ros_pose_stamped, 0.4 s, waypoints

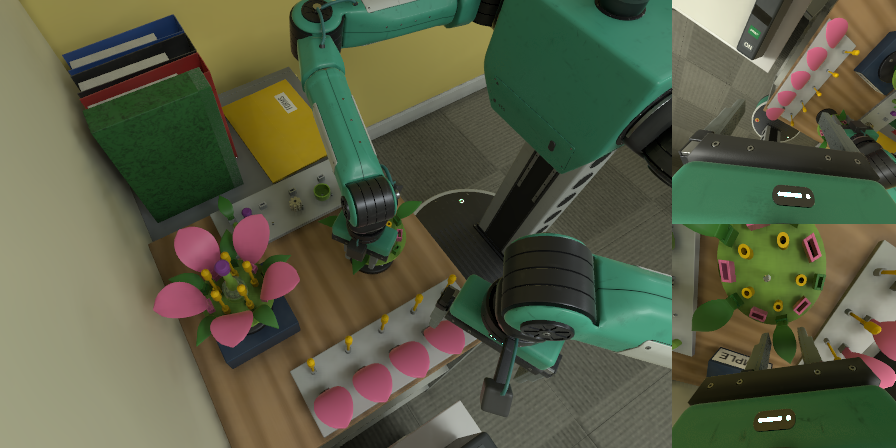R 575 49 927, 2 -1 -100, -56 83 -2, 40. L 575 319 1158, 0 0 -100, 42 -91 0, 110. Base. Camera 799 349 1716, -24 -43 -87, -87 50 -1
right_pose: {position: {x: 0.5749, y: 0.0492, z: 0.9266}, orientation: {x: -0.295, y: 0.956, z: -0.006, w: 0.007}}
right_gripper: {position: 0.0400}
left_pose: {position: {x: 0.5753, y: 0.3188, z: 1.1584}, orientation: {x: 0.977, y: 0.215, z: -0.002, w: 0.002}}
left_gripper: {position: 0.1100}
base: {forward: 0.0000, left: 0.0000, turn_left: 0.000}

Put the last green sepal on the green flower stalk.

right_pose: {position: {x: 0.5780, y: 0.0444, z: 0.9692}, orientation: {x: -0.274, y: 0.962, z: -0.007, w: 0.006}}
base: {forward: 0.0002, left: 0.0000, turn_left: 0.000}
